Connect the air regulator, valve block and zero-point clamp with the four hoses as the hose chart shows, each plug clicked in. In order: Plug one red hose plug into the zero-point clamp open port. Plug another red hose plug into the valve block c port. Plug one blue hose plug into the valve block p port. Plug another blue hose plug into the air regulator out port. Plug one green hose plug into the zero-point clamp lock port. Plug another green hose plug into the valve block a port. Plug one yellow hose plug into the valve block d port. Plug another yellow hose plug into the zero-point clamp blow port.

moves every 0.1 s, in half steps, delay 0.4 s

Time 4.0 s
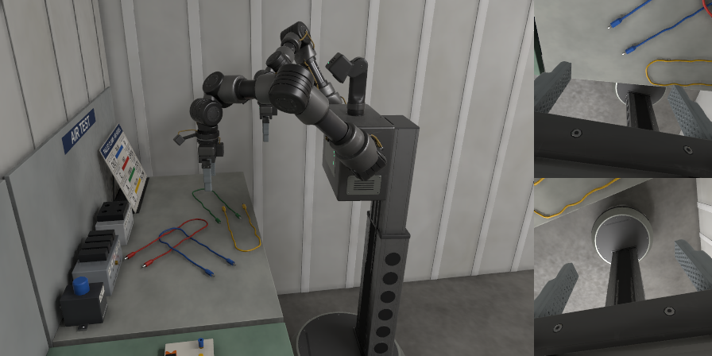C522 R497615640500600500496500600110e527525697 L455621540500600500497500600110e514546518

hold
R500496500 L500496500
R500486500e500486500 L500486500e500486500
R500472500e500472500 L500472500e500472500
R502458500e500460500 L502458500e500458500
R502448500e504454500 L502448500e502452502
R502444500e506450501 L500442500e502450504
R500450500e502452500 L500448500e500452502
R500454500e500454500 L500454500e500454500
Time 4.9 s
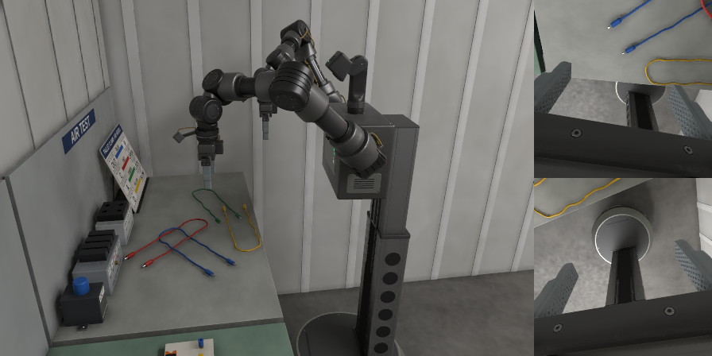C522 R496612640500600500497500600110e528523697 L455618540500600500497500600110e515543518

R498456500e498456500 L500458500e500456500
R500456500e500456500 L500456500e500456500
R500456500e500456500 L500456500e500456500
R502458500e500456500 L502456500e500456500
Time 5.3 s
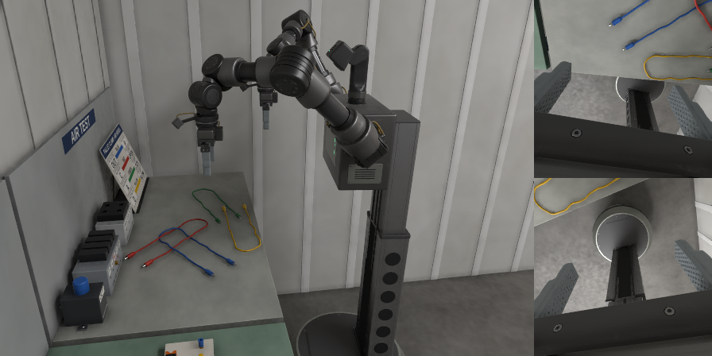C522 R497601640500600500496500600110e528513698 L455608540500600500497500600110e515534518

R502456502e500456500 L502456500e500456500
R500456502e500456500 L500456500e500456500
R500456500e500456500 L500456500e500456500
R500458500e498456500 L500458500e498458500
